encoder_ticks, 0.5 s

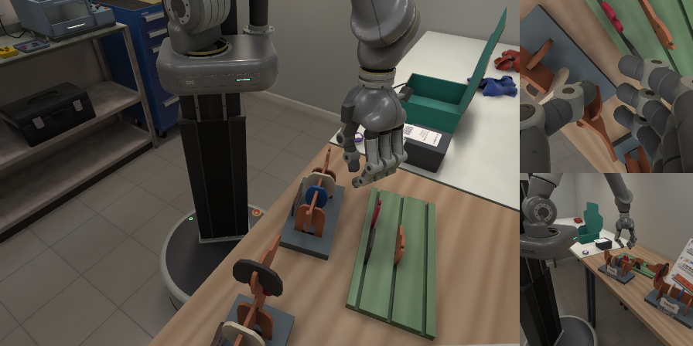R joints -51 23 -8 124 -8 30 15, 409 314 1051, 13 5 -99, 93 35 14, 20, tips 0 -23 176, 30 20 178, 0 21 178, -30 20 178. Torso joints 903. Base. Camera 866 41 1465, -74 10 -66, 13 99 1
1471,2306,1959,3460,1960,2394,2220,20,0,-23,176,30,20,178,0,21,178,-30,20,178,903,0,0,2048

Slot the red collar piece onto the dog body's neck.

1543,2345,2058,3412,1946,2397,2012,20,0,-23,176,30,20,178,0,21,178,-30,20,178,903,0,0,2048
